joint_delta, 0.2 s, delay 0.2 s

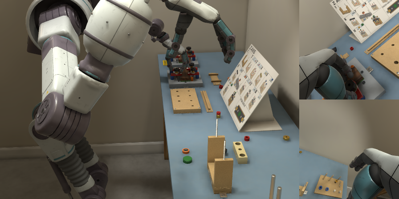R joints 32 70 34 117 69 -112 24, 470 -601 1352, 1 1 -100, 96 -26 1, 119, tips 21 -14 152, 30 130 154, 6 130 155. L joints -15 61 20 118 58 -54 6, 493 511 892, -1 0 -100, -99 17 1, 37, tips 21 -29 153, 34 -86 155, 9 -87 155. Torso joints 531. Base. Camera 331 -1613 1696, 0 91 -42, 100 -2 -3

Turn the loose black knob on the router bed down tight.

Rt500500500i500500500m500500500 L500500500500500500500489t500495500i500505500m500505500 B500500500
